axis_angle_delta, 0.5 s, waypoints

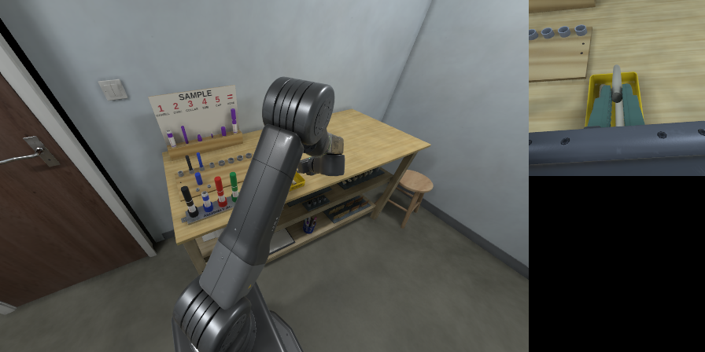R 460 -493 950, 86 1 -52, 1 -100 0, 12. Base. Camera -94 -41 1471, 68 -35 -65, -46 -89 0

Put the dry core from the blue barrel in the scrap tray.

position: -0.2 -1.9 -3.0; rotation: -0.04 -0.99 -0.16 2.7; gripper: 1.1
base: 0.0 0.0 0.0
